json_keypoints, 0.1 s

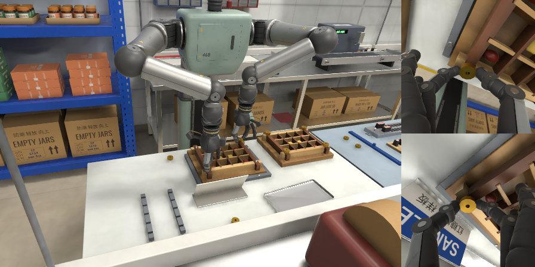R 461 -138 74, 2 0 -100, -84 54 -2, 21, tips 0 -21 145, 23 78 145, 0 18 146, -23 78 145. L 301 73 73, -5 0 -100, 40 -92 -2, 22, tips 0 20 144, 23 -78 145, 0 -19 147, -23 -83 143. Base. Camera 1252 -458 713, -81 29 -50, 31 95 4
{"right": {"points": [458.7, -138.2, 193.9, 478.1, -149.8, 74.2, 443.3, -127.2, 73.5], "thumb": [0.0, -20.9, 145.1], "index": [23.0, 77.7, 145.4], "middle": [0.0, 18.2, 146.2], "ring": [-23.0, 78.0, 145.3]}, "left": {"points": [306.9, 73.0, 193.3, 309.3, 54.0, 73.0, 292.7, 92.4, 73.8], "thumb": [0.0, 20.1, 144.2], "index": [23.0, -78.2, 144.8], "middle": [0.0, -19.4, 146.8], "ring": [-23.0, -82.7, 143.3]}, "base": [0.0, 0.0, 0.000]}

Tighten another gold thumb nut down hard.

{"right": {"points": [458.4, -137.1, 194.1, 467.6, -147.9, 74.2, 452.4, -126.3, 74.0], "thumb": [0.0, -11.4, 142.0], "index": [23.0, 77.2, 145.5], "middle": [0.0, 6.9, 142.3], "ring": [-23.0, 77.6, 145.5]}, "left": {"points": [306.2, 71.6, 194.7, 299.9, 59.3, 74.8, 302.4, 85.9, 74.9], "thumb": [0.0, 12.8, 141.7], "index": [23.0, -78.3, 144.7], "middle": [0.0, -6.3, 142.2], "ring": [-23.0, -82.9, 143.2]}, "base": [0.0, 0.0, 0.001]}
